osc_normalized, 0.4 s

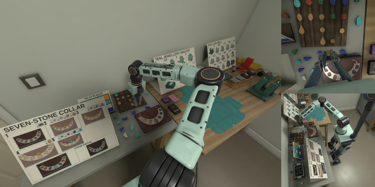R 508 -160 931, 1 -1 -100, 14 -99 1, 17. Base. Head -29 43. Camera -7 95 1557, 64 -35 -68, -48 -88 0

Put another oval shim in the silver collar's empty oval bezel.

[-0.510, -0.289, -0.002, 0.004, -0.005, 0.253, 0.77, 0.000, 0.000, 0.000, 0.000, 0.000]
